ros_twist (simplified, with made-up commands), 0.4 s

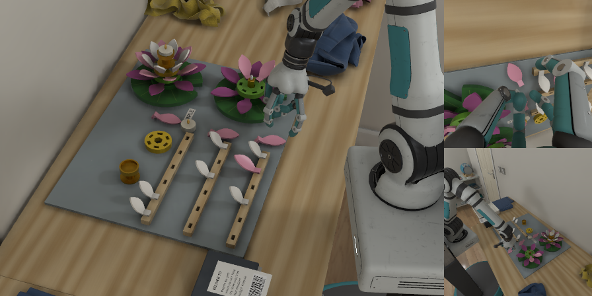R 300 -312 86, 18 21 -96, 94 24 23, 22, tips 0 12 130, 58 -19 147, 18 25 147, 10 -11 108, -30 -9 147. Base. Camera 429 962 1246, 0 -71 -71, -100 -3 3

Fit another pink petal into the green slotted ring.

twist: {linear: {x: 0.027, y: 0.006, z: 0.020}, angular: {x: 0.13, y: 0.40, z: -1.57}}
gripper: {position: 0.019}
thumb: {thumb_x: 0.000, thumb_y: 0.000, thumb_z: 0.000}
index: {index_x: 0.000, index_y: 0.000, index_z: 0.000}
middle: {middle_x: 0.000, middle_y: 0.000, middle_z: 0.000}
ring: {ring_x: 0.000, ring_y: 0.000, ring_z: 0.000}
little: {little_x: 0.000, little_y: 0.000, little_z: 0.000}
cmd_vel: {linear: {x: 0.000, y: 0.000}, angular: {z: 0.000}}
